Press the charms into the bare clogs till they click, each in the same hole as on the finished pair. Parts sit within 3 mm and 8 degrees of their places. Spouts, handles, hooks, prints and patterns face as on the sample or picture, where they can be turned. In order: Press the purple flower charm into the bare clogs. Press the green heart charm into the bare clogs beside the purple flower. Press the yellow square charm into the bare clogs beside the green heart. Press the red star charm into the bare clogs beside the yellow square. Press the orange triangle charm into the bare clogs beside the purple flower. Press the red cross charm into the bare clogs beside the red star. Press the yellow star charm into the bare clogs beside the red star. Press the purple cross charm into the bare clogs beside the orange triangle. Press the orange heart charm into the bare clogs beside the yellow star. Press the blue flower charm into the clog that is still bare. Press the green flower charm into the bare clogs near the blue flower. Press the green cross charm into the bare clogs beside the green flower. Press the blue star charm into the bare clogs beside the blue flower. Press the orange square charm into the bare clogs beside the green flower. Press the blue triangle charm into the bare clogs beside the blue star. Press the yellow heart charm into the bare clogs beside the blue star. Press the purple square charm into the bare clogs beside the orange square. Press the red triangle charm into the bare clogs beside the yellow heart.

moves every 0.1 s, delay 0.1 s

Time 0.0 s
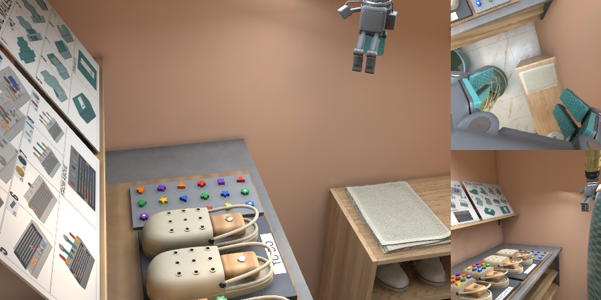C532 R589634572500600500539500592112e625525470

hold
B501500505
B502500518
R498500499 B503500535
B505500551
R498499498 B506500561
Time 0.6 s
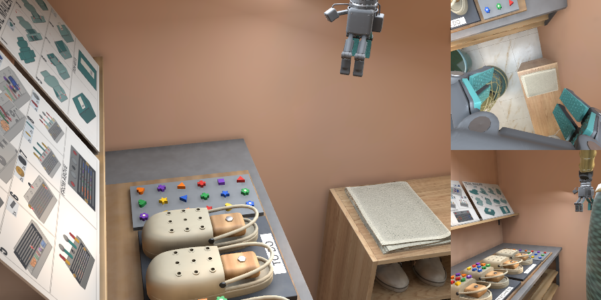C532 R577634566500600500532500595112e622525468

B506500566
R500500499 B506500566
B506500560
B505500549
B504500535
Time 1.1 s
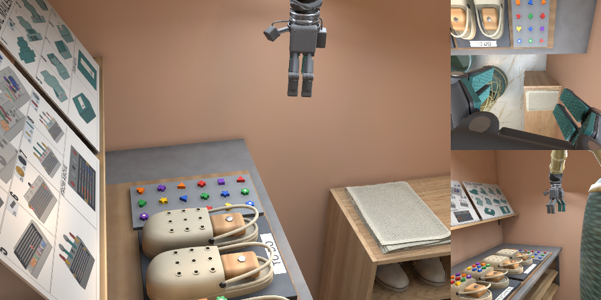C532 R541634538501600500510500600112e607525453

R502499501 B502500516
R503499502
hold
hold
hold
